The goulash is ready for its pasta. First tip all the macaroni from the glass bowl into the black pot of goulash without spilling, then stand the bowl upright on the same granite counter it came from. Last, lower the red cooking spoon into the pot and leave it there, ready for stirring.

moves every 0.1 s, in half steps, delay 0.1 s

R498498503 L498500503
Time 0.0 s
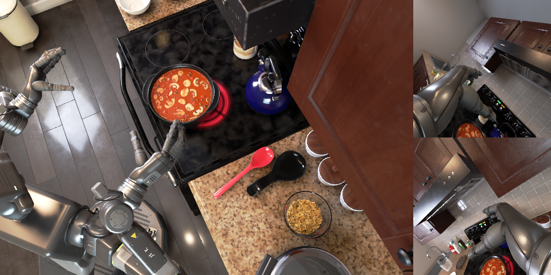C569 R459700332494513599596474510096t515488623i521606624m504606625r487607622l472604602e474750234 L384722391596502528526533409096t515512623i521394624m504394625r487393622l472396602e300778398

R503496500502502501500t500505501i500495501m500495500r500495500l500497502
R512492494504504501500
R529484481509508501500i500495501m500495500r500495500l500497502
R547478470514514501500t500503501m500499500r500497500l500497502
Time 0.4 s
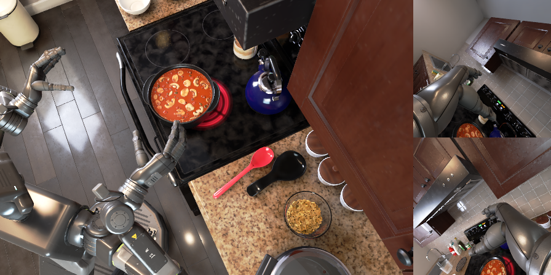C569 R461698330496510599596474506093t515493624i521600625m504601625r488602622l472601604e476752235 L384722391596502528525533409096t515512623i521394624m504394625r487393622l472396602e299778398

R567474460519520501500t500510502i500495501m500498500 L499498502
R580472452520526503500t500502500i500499500m500498500
R586474446523528502500t500505501i500498500r500499500e554572619
R588480443523530502500t500510501i500495501m500496500
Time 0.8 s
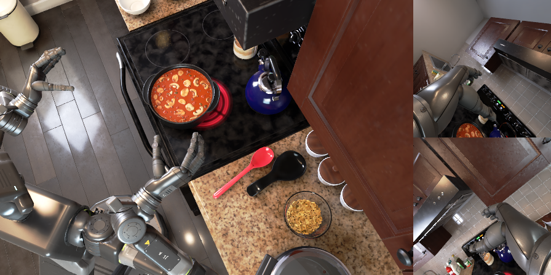C569 R477692320512496599596475488086t515498625i521598626m504599625r488600622l472599605e484764249 L385722391596502528525533409096t515512623i521394624m504394625r487393622l472396602e300778398

R592494446523532502500t500497499i500501499m500499500 L498500503
R592504446522534504500i500502499
R593516444522536504500i500504499
R591526443522536504500
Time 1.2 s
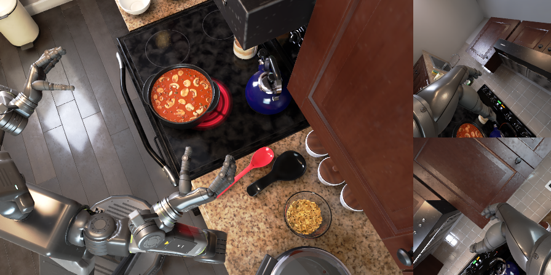C569 R496692308532481593591481464087t515496624i521598625m504598625r488599622l472599605e489778272 L385722391596502528525533409096t515512623i521394624m504394625r487393622l472396602e300778398

R591540447520538503500
R589550456520538503500e477590552
R586560464519538504500
R581568470520538507500
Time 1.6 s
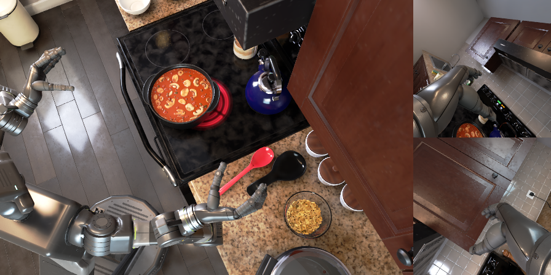C569 R515701299554470579580489442088t515495624i521599625m504598625r488599622l472599605e485795283 L385722391596502528525533409096t515512623i521394624m504394625r487393622l472396602e300778398

R576576477520538510500
R572580486519536511500
R566580494519534514500e455570539
R559580501518534516500e456556537
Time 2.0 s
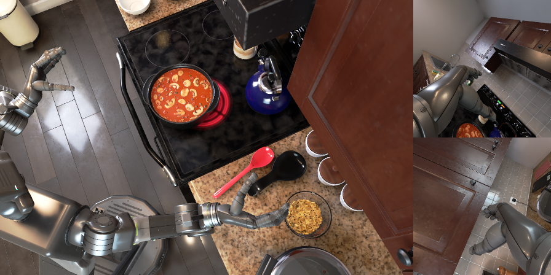C569 R531717294573466560564504424088t515495624i521599625m504598625r488599622l472599605e476811292 L385722391596502528525533409096t515512623i521394624m504394625r487393622l472396602e300778398

R552578506517532520500e461542541
R547576510516530522500e464528546
R543574512517528525500e470518548
R538570513516528526500e476508547
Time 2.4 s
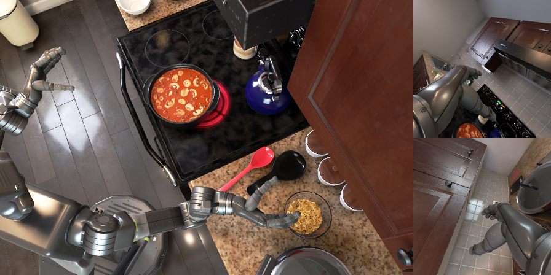C569 R540731295586471542548519414088t515495624i521599625m504598625r488599622l472599605e471817298 L385722391596502528525533409096t515512623i521394624m504394625r487393622l472396602e300778398

R532566514514528528500e481500543
R528564513514526528500e485494541
R526562509514526528500e489490539
R522562507513526529500e491486536
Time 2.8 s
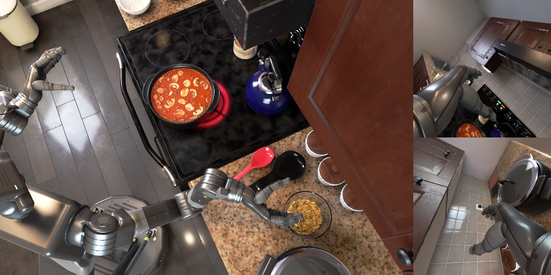C569 R548747297597486520524537410088t515495624i521599625m504598625r488599622l472599605e466817309 L385722391596502528525533409096t515512623i521394624m504394625r487393622l472396602e300778398

R521562505513526529500e494482532
R520562500513526529500e497480528
R518564496513524529500e501480526
R516562492513524529500e505478521
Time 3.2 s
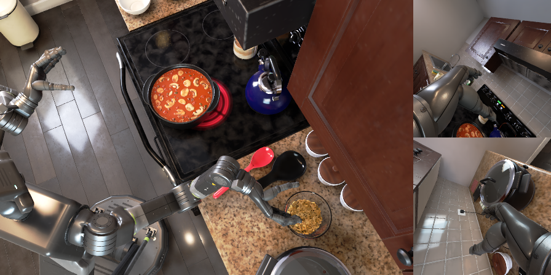C569 R552759296600503504503546411088t515495624i521599625m504598625r488599622l472599605e465815313 L385722391596502528525533409096t515512623i521394624m504394625r487393622l472396602e300778398

R513564485513526529500
R513566479512526531500
R510568475513524529500
R511568471513524529500
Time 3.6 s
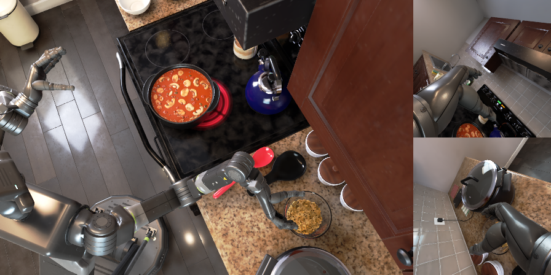C569 R556776292596526487475552418088t515495624i521599625m504598625r488599622l472599605e466810317 L385722391596502528525533409096t515512623i521394624m504394625r487393622l472396602e300778398

R509570464513524529500
R508574459512524531500
R503570458512522528500
R504562461511520525500e514478498
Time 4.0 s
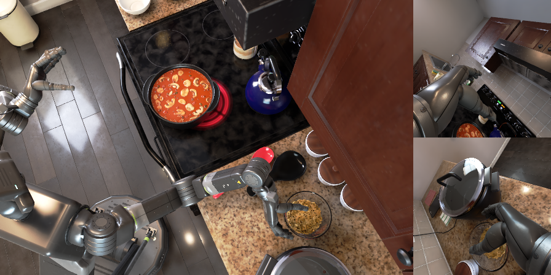C569 R557791285585546475452551429088t515495624i521599625m504598625r488599622l472599605e469807316 L385722391596502528525533409096t515512623i521394624m504394625r487393622l472396602e300778398

R501546468507514520500e510476507
R498532479507508515500e505478511
R497516488504504508500e502488507
hold
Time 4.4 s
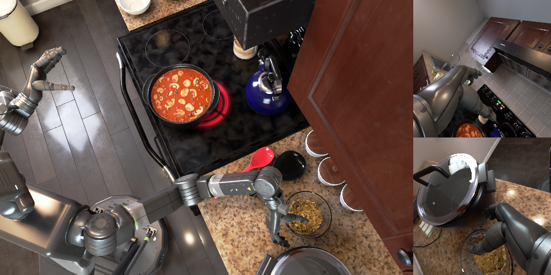C569 R557799280578556472441549435088t515495624i521599625m504598625r488599622l472599605e470803318 L385722391596502528525533409096t515512623i521394624m504394625r487393622l472396602e299778398

hold
hold
hold
hold
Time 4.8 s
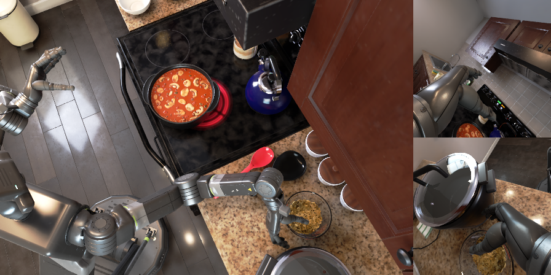C569 R557800279577556472441548435088t515495624i521599625m504598625r488599622l472599605e471803318 L385722391596502528525533409096t515512623i521394624m504394625r487393622l472396602e300778398

hold
hold
R497494498
hold
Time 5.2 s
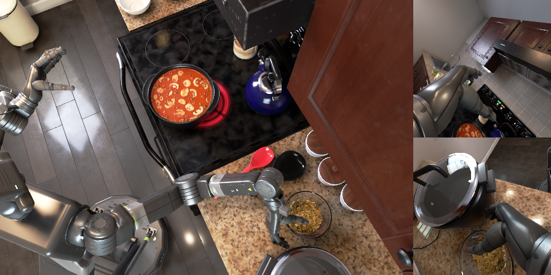C569 R557799279577556472441548435088t515495624i521599625m504598625r488599622l472599605e471803318 L385722391596502528525533409096t515512623i521394624m504394625r487393622l472396602e300778398

hold
R496496499
hold
Rt500503500i500497500m500498500r500498500
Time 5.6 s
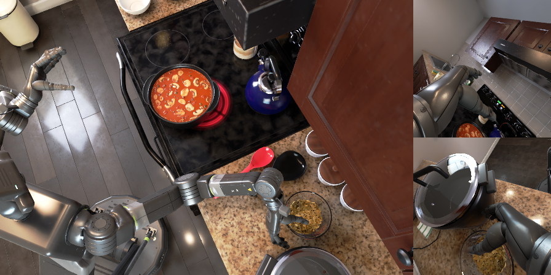C569 R557799279578556472441549435088t515495624i521599625m504598625r488599622l472599605e471803318 L385722391596502528525533409096t515512623i521394624m504394625r487393622l472396602e300778398

R500502503t500509500i500492500m500492500r500492500l501496502
R504508508t500513500i500488500m500488500r500488500l501492503
R507520515t500512500i500488500m500488500r500488500l501492503
R508532516t500512500i500488500m500488500r500488500l500491502
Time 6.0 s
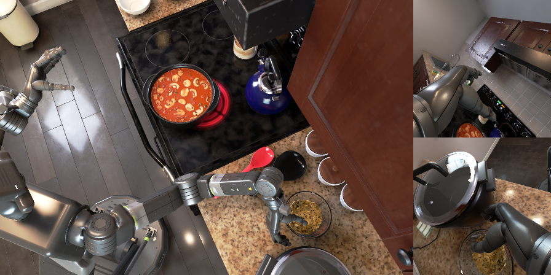C569 R558801281578556471441548435065t515507624i521587625m504587625r488588622l473592608e470803318 L385722391596502528525533409096t515512623i521394624m504394625r487393622l472396602e300778398

R506546512t500501500i500498500m500496500r500494500l500492501
R504552508t500509500i500496500m500498500r500494500l500491501
R504552505t500499500m500498500r500499500l500498500
R501548506t500504500i500495500m500495500r500496500l500495500
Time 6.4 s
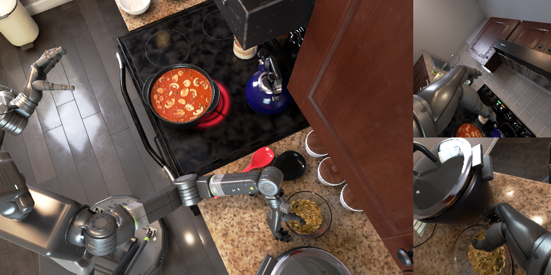C569 R560810283578556471441548435053t515514624i521581625m504582625r488580622l473583609e469806318 L385722391596502528525533409096t515512623i521394624m504394625r487393622l472396602e300778398

R500542503t500503500i500496500m500495500
R500536503t500511499i500495500m500498500
R500526503t500501500i500498500m500498500
R499516502t500505500i500496500m500497500
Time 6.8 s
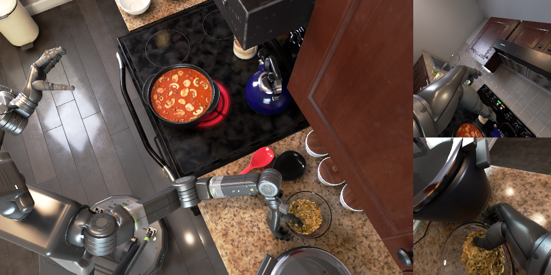C569 R561819284578556471441548435042t515520624i521576625m504577625r488577622l473579609e467809317 L385722391596502528525533409096t515512623i521394624m504394625r487393622l472396602e300778398

Rt500497500i500501500m500499500
R498500499
hold
hold
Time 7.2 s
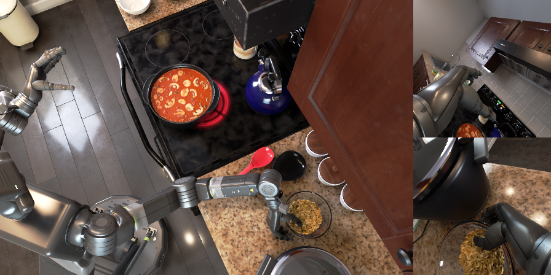C569 R561821284578556472441548435043t515518624i521576625m504576625r488577622l473579609e467810317 L385722391596502528525533409096t515512623i521394624m504394625r487393622l472396602e300778398

hold
Rt500505500i500495500m500495500r500495500l500495500
hold
Ri500495500m500495500r500495500l500495500
